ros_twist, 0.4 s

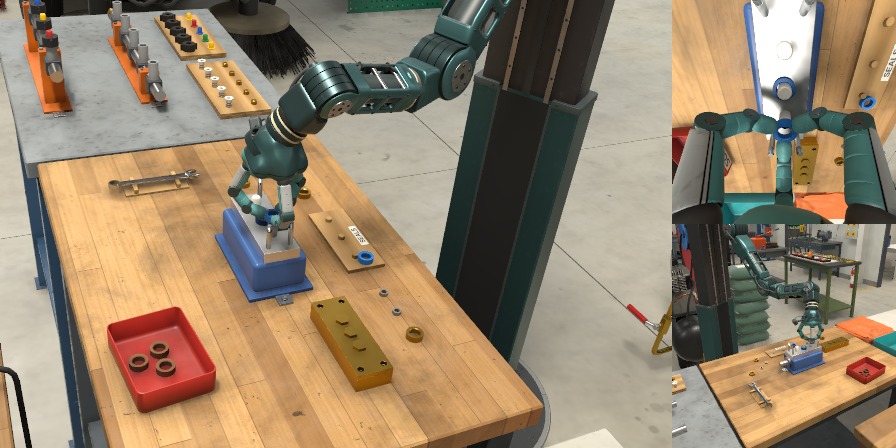R 574 -150 114, 0 0 -100, -46 89 0, 21, tips 0 -17 135, 17 10 136, -17 10 136. Base. Camera 1417 469 807, -72 -43 -55, -56 82 9

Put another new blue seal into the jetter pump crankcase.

twist: {linear: {x: 0.001, y: 0.000, z: -0.042}, angular: {x: 0.00, y: 0.00, z: 0.00}}
gripper: {position: 0.006}
thumb: {thumb_x: 0.000, thumb_y: 0.003, thumb_z: -0.003}
index: {index_x: -0.003, index_y: -0.003, index_z: -0.005}
middle: {middle_x: 0.002, middle_y: 0.000, middle_z: -0.005}
cmd_vel: {linear: {x: 0.000, y: 0.000}, angular: {z: 0.000}}
